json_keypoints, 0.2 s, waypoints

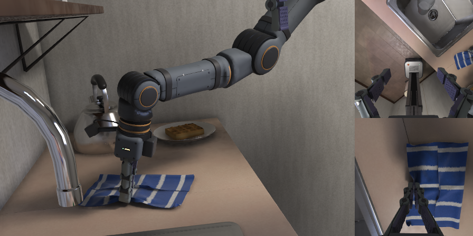R 593 -454 26, 9 -23 -97, -88 -48 4, 2. L 631 -16 358, 0 0 -100, 0 -100 0, 106. Camera 1095 157 394, -72 -64 -26, -65 76 -8
{"right": {"points": [583.0, -426.1, 142.9, 602.8, -448.4, 26.1, 583.7, -458.8, 26.9]}, "left": {"points": [631.3, -15.8, 478.1, 630.9, -78.5, 358.0, 630.8, 47.4, 358.3]}}

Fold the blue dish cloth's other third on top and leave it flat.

{"right": {"points": [577.3, -429.7, 157.4, 596.3, -452.6, 40.7, 578.7, -462.2, 41.5]}, "left": {"points": [630.9, -15.8, 478.2, 630.7, -78.7, 358.1, 630.6, 47.3, 358.2]}}
